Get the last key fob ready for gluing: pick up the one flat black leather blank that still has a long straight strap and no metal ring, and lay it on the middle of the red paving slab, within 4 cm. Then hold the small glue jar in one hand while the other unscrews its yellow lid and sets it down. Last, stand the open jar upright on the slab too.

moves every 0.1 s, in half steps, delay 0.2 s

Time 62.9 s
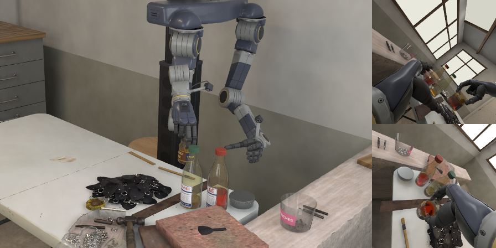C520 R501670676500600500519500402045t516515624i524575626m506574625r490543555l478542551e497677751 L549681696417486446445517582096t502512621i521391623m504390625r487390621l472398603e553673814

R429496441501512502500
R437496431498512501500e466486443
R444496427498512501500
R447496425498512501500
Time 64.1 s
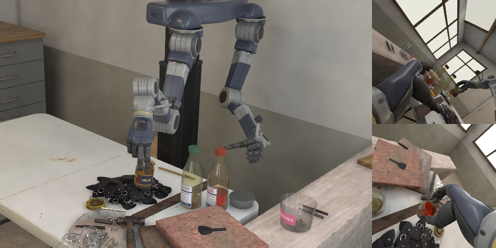C520 R471670627500600501495501400045t515515625i524575626m506574625r490543555l478542551e483664715 L549681696417486446445517581096t502512621i521391623m504390625r487390621l472397603e553673814

R558498435
R563500439e514472465
R562500441497502499500
R561502443
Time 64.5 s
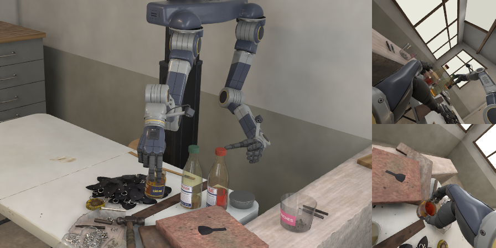C520 R482670611500600501494501400045t516515625i524575626m506574625r490543555l478542551e486657705 L549681696417486446445517581096t502512621i521391623m504390625r487390621l472397603e553673814

R560506445
R550516456
R537528469
R525534479
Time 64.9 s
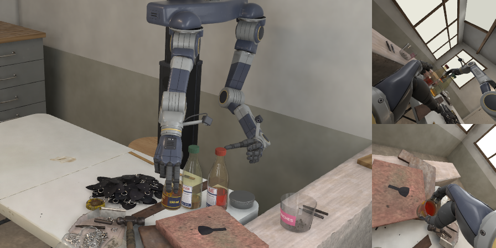C520 R494672599500600501494501400045t516515625i524575626m506574625r490543555l478542551e490650697 L549681696417486446445517581096t502512621i521391623m504390625r487390621l472397603e553673814

R516532488
R508526495
R504520500
R502512503498500501500
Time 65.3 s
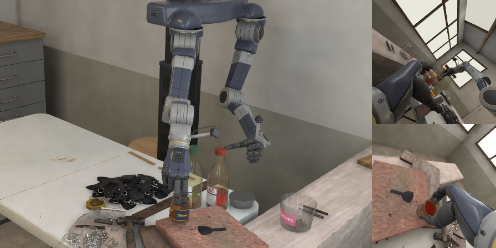C520 R499680594500600500494500400045t516515625i524575626m506574625r490543555l478542551e493648695 L549681696417486446445517581096t502512621i521391623m504390625r487390621l472397603e553673814

R500506504
R499502503
R499502503
hold
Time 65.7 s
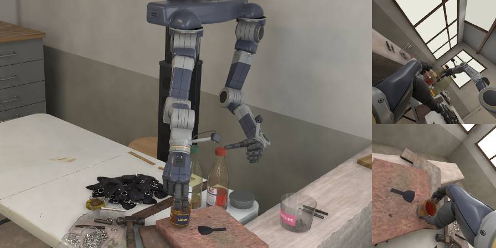C520 R499682594500600500494500400045t515515624i524575625m506574625r490543555l478542551e493649696 L549681696417486446445517581096t502512621i521391623m504390625r487390621l472396603e553673814

hold
Rt502528494i498486497m500487496
R500502504t501500500i500499500m500499500
Rt500499500i500502500m500501500
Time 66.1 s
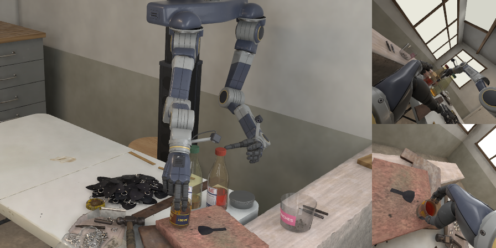C520 R499683594500600500494500400045t515515624i524575625m506575625r490543555l478542551e493649696 L549681696417486446445517581096t502512621i521391623m504390625r487390621l472396603e553673814

Rt500498500i500503500m500503500
Rt500498500i500504500m500504500
Rt500493499i500507500m500507500r500499502l500499501
Rt500488499i500515499m500516499r500498506l501498505
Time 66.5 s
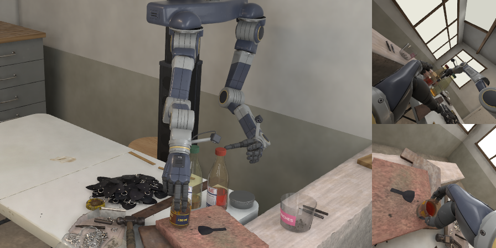C520 R499683594500600500494500400051t515512625i524578626m506578625r490543555l478542551e493649696 L549681696417486446445517581096t502512621i521391623m504390625r487390621l472396602e553673814

Rt500486500i500516500m501521499r500499504l500499504
Rt500491500i500511500m501512500r500497504l501498504
Ri500504500m501503500r500499505l500499504
Rl501499504
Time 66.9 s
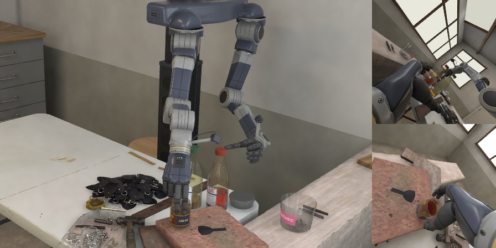C520 R499683594500600500494500400081t515499624i524594625m506596625r490541560l478540555e493649696 L549681696417486446445517581096t502512621i521391623m504390625r487390621l472396602e553673814

Rt500501500l500500503
Rr500500502
Rl500500501
Rr500500501
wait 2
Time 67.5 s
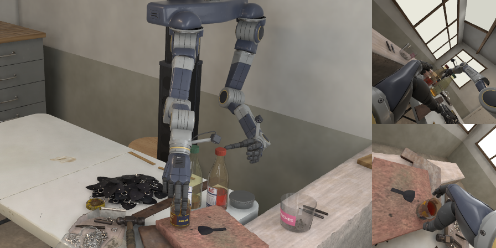C520 R499683594500600500494500400082t515498624i524596625m507596625r490540566l478539559e493649696 L549681696417486446445517581096t502512621i521391623m504390625r487390621l472396602e553673814

R499490503
R499480503
R499462503
R499448503
R497438507
R490436514
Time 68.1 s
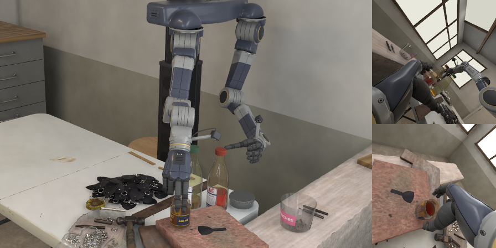C520 R499679594500600500494500400082t515498624i524596625m507596625r490540566l478539559e493648695 L549681696417486446445517581096t502512621i521391623m504390625r487390621l472396602e553673814

R469438529
R447446548
R438452559
R435452562
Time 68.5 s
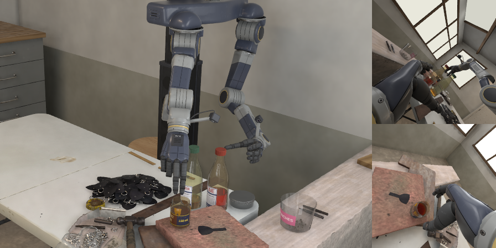C520 R494665598500600499494499400082t515498624i524596625m507596625r490540566l478539559e490647695 L549681696417486446445517581096t502512621i521391623m504390625r487390621l472396602e553673814

R438456559e465508515
R443460553
R457472541
R474482526
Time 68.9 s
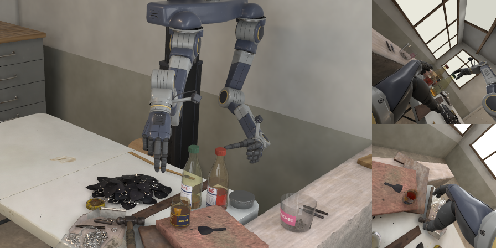C520 R482656609500600499493499400082t515498624i524596625m507596625r490540566l478539559e485650698 L549681696417486446445517582096t502512621i521391623m504390625r487390621l472396602e553673814

R489490512
hold
R499498503
hold
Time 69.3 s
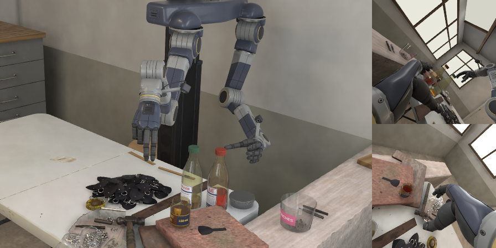C520 R476652614500600500494500400082t515498624i524596625m507596625r490540566l478539559e482650699 L549681696417486446445517581096t502512621i521391623m504390625r487390621l472396602e553673814

hold
hold
hold
R500498504
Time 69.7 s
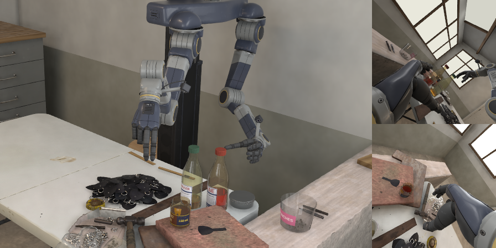C520 R476652614500600500494500400082t515498624i524596625m507596625r490540566l478539559e482650699 L549681696417486446445517581096t502512621i521391623m504390625r487390621l472396602e553673814

hold
hold
R499498503
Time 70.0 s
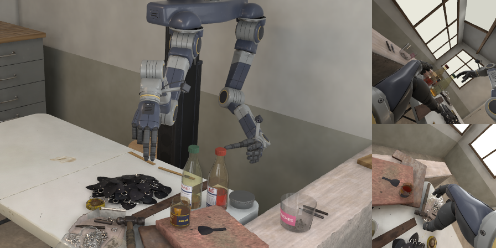C520 R476652614500600500494500400082t515498624i524596625m507596625r490540566l478539559e482650699 L549681696417486446445517581096t502512621i521391623m504390625r487390621l472396602e553673814

done
